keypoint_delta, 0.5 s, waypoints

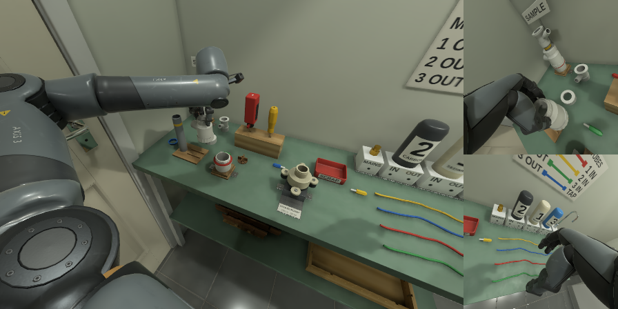R 442 251 162, 0 100 0, 85 0 52, 74, tips 17 1 123, 28 92 125, 6 92 124, -13 40 67. L -98 320 554, -1 100 0, 59 1 -81, 36, tips 17 -20 123, 26 -72 125, 6 -73 125, -13 -42 57. Base. Camera 484, 0 66 75, 100 0 0

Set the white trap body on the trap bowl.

R500500500504501503496501498t500500500i500500500m500499500r500500499 L557498422505499527495499469t502472493i499514497m500515496r500500500 B501500500
